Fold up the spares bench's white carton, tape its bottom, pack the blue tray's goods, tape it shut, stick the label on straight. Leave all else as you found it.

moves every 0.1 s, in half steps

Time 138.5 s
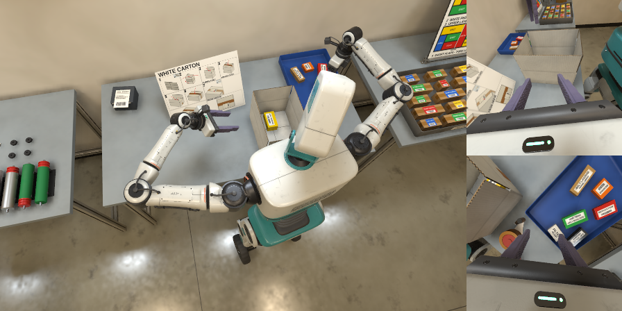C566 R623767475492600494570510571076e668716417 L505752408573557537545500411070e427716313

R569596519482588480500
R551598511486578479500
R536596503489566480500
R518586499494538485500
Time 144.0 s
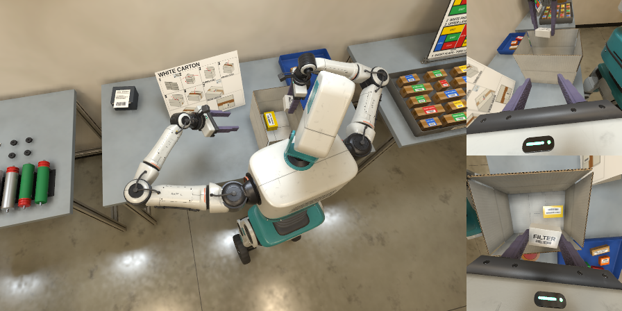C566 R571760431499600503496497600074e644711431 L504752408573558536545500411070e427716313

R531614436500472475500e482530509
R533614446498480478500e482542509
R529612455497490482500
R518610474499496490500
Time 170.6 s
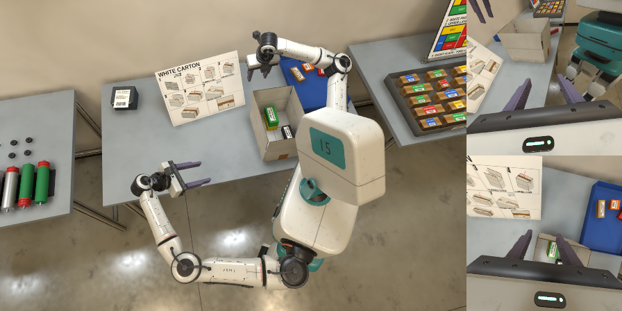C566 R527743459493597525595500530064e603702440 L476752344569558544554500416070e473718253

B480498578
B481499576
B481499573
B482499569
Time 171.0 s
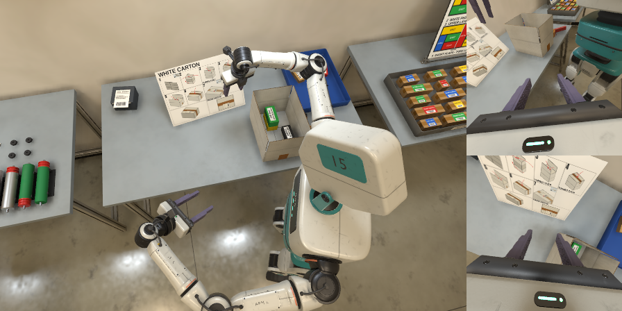C566 R501743439487597522586500551064e579702438 L478752315557558559572500431070e496718226

B484499564
B485499559
R501500502 B486499554
L501500502 B488499548
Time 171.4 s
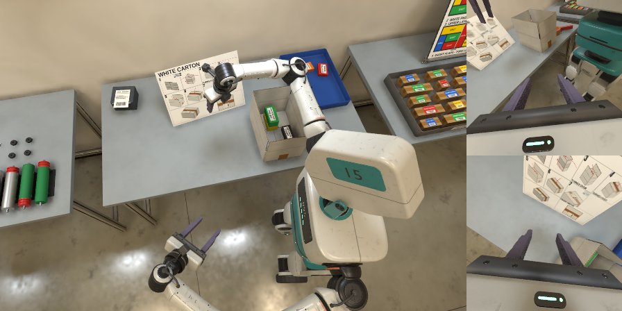C566 R484743419483597520575500566064e561702433 L484752293545558568584500445070e519718209

B490500541
B491500534
B493500527
R502500501 B495500520
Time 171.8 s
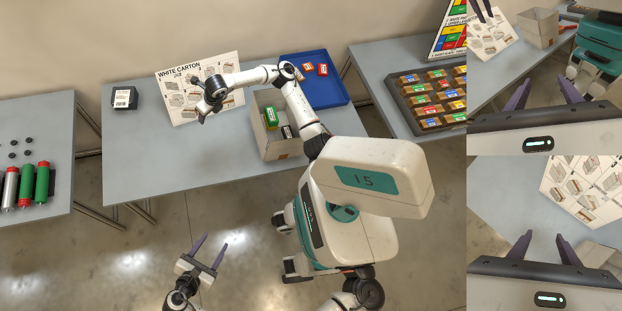C566 R476743406481597518567500574064e551702429 L490752281537558573589500455070e534718201

B497500513
R501502502 L499500502 B498500505
B495500500
R501500502 L501500502 B487500499
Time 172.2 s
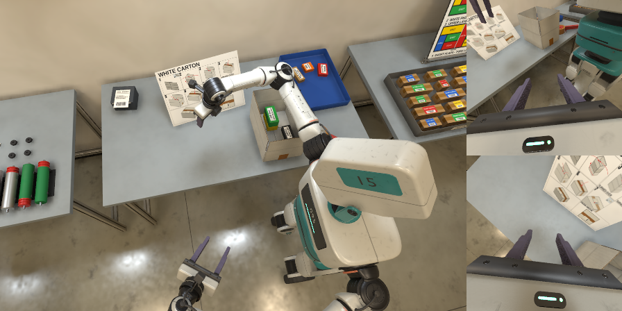C566 R475743404481597517565500576064e550702428 L492752279536558574590500457070e537718200

B477500500
B468500500
B460500500
B452500500
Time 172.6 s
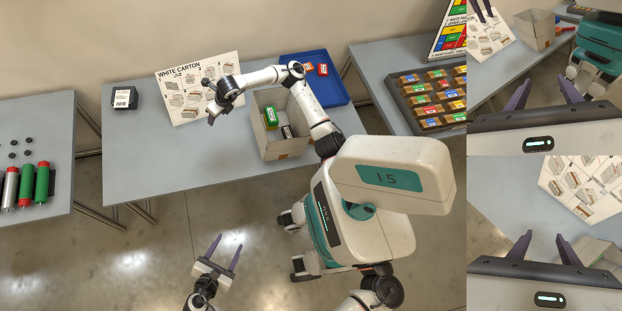C566 R489743406481597517565500576064e563702430 L505752281536558573590500457070e550718202

B446500500
B441500500
B437500499
B434500499
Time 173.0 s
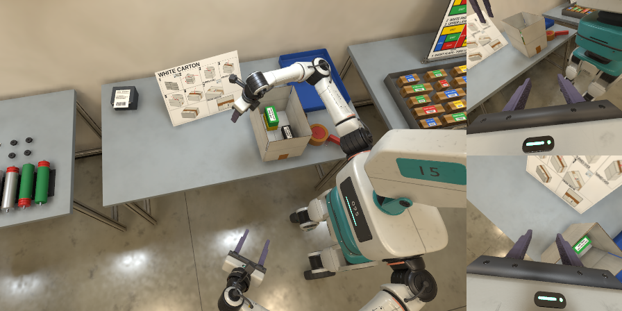C566 R514743410481597517566500576064e589702434 L531752285536558573590500456070e576718207

B433500499
B433500500
B434500500
B436500500
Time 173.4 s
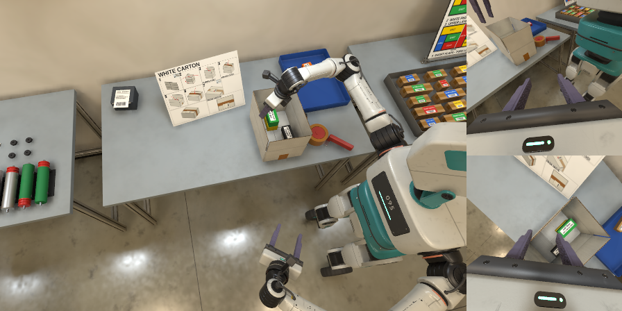C566 R544743415480597517566500575064e619703439 L560752290536558573590500456070e605718212

B440500499
B445500499
B451500499
B458500500
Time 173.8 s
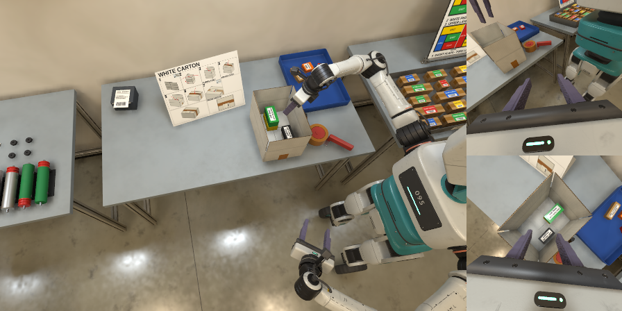C566 R569743420480597517566500575064e644703444 L585752295536558573590500456070e629718216

B466500500
B475500500
B484500500
B493500500
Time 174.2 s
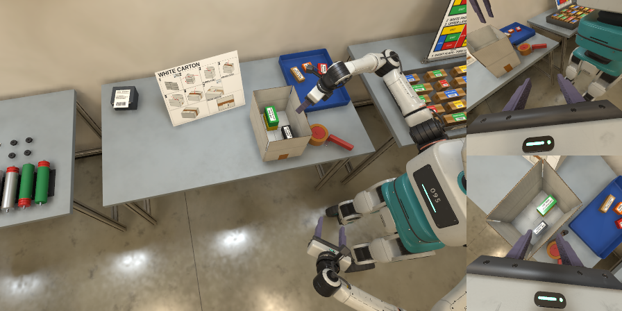C566 R581743422480597517566500575064e656703445 L597752297536558573590500456070e641718218

B502500495
B513500486
B525500474
R497504503 L497502503502502499500 B535499463
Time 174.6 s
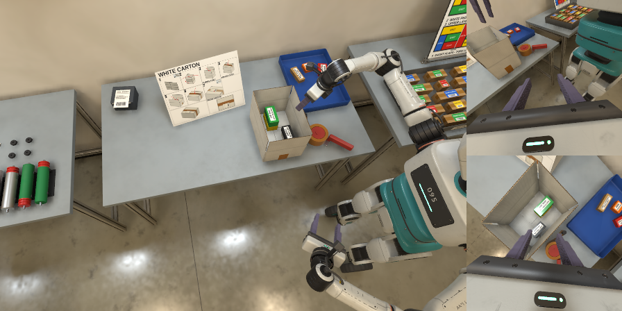C566 R580743426481596518569500572064e656703447 L591752301539558572588500453070e632718220

B543498453
R499502502 B551497445
R501500502 B557497439
B562496434
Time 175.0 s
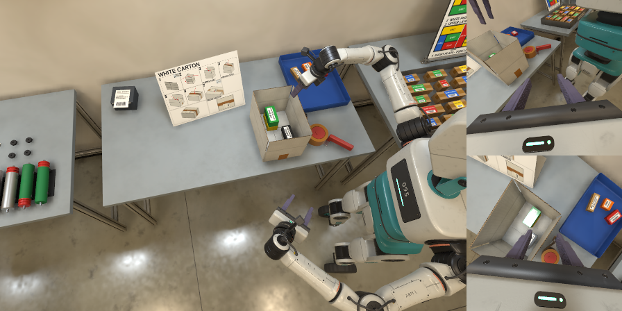C566 R578743445484597521580500560064e656703452 L567752319551557565579500438070e594718233

B564496431
R501502502 B565496430
L501500502 B563496432
B560496435
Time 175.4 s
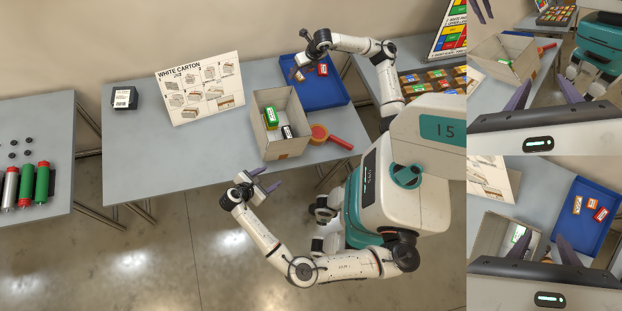C566 R579743469489597524591500542064e657703460 L541752348563557552563500423070e550718258

B555497440
B549497447
B541498456
B532499466
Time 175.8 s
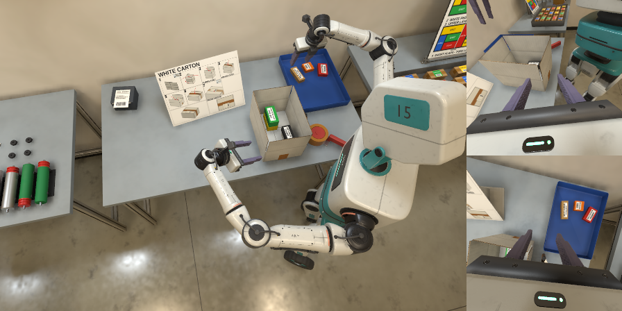C566 R583743487493597525597500526064e659703465 L526753374571557541550500413070e520718284

R499498498 B521500477
B510500489
L501498496
R501498498
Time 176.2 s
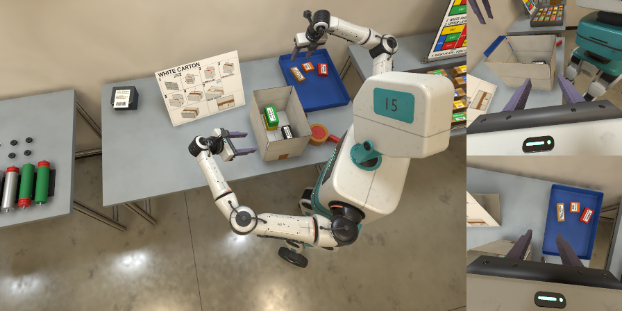C566 R584743492494597525598500522064e659703466 L523752381573557538546500411070e513718292

hold
hold
hold
hold
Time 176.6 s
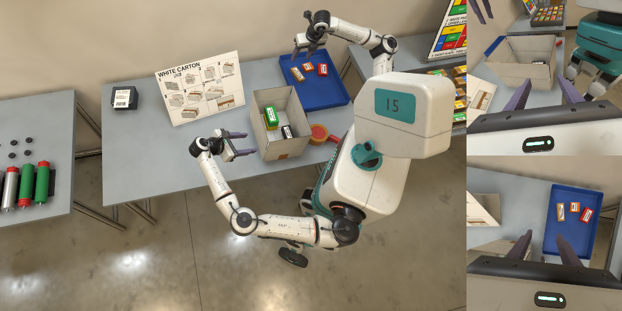C566 R584743491494597525598500522064e659703466 L523752381573557538546500411070e513718291

R503504503500500500506 L498500501
R511526520498496499500 L487500506497494503500
R520552538498492499500 L476502512495486505500
R529568554496490499500 L472502518496484507500
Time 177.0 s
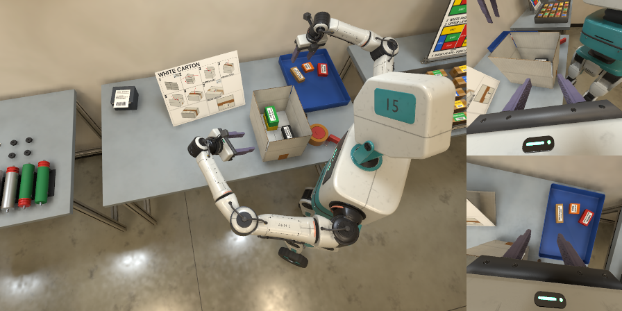C566 R588751497494597523597499526070e661706466 L520753383569560541552499414070e513717291

R534578565496488499500 L469502516494484508500
R538586573496488499500 L465502518494484508500
R540592574498488499500 L464502520496484507500
R537596571498488499500 L465502518495484505500
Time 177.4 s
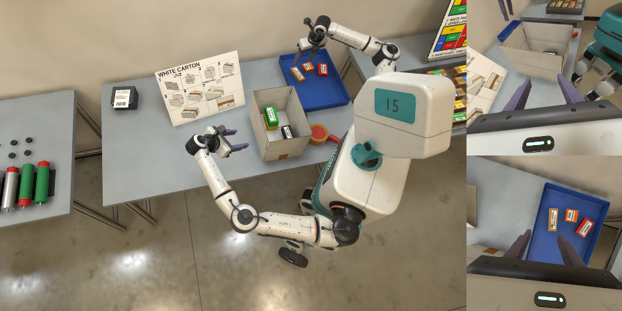C566 R596771513494598519594499535070e666713466 L512753387560565546562499421070e513715293

R533596564496488499500 L467502517495484505500
R527596549496486501500 L469502516496486507500
R518592535498488501500 L473500514498486507500
R509580518500492500500 L474500511497486505500
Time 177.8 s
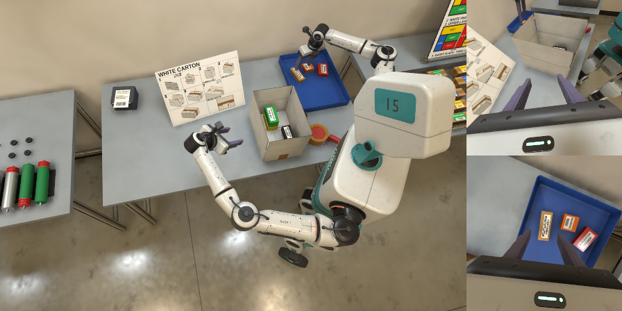C566 R602791523493599515590500543070e666716466 L506753390552569550570500429070e513713294

R501562504e488500501 L476500511497486505500
R499536498 L488500507
R498510501 L496500501
hold
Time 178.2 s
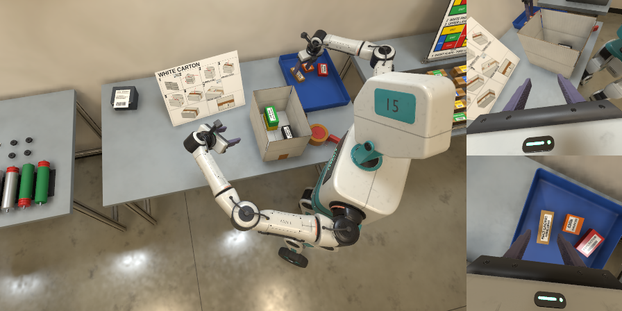C566 R602798523492598516590500544070e665716467 L503753391548571552573500432070e513712295

hold
hold
hold
R503544497500502500500
R507582496
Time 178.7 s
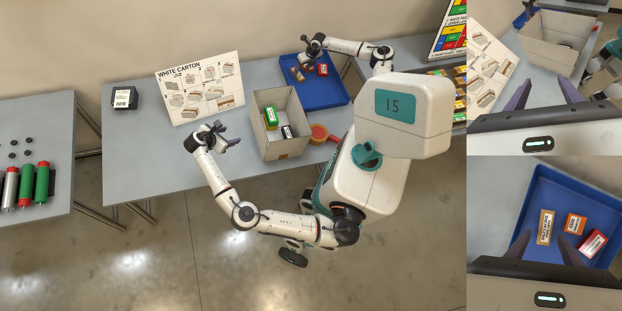C566 R602805522493598516590500543070e664717467 L503753391548570552573500432070e513712295

R508572498500502500500
R502540499
R499516498
hold
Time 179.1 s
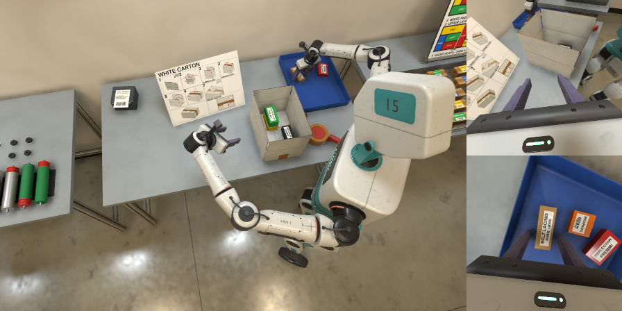C566 R603812522493598516590500543070e662718467 L503753391548570552573500432070e513712295

hold
R500500500500500500460
R500500500500500500460
R500500500500500500460
hold
R500500500500500500460
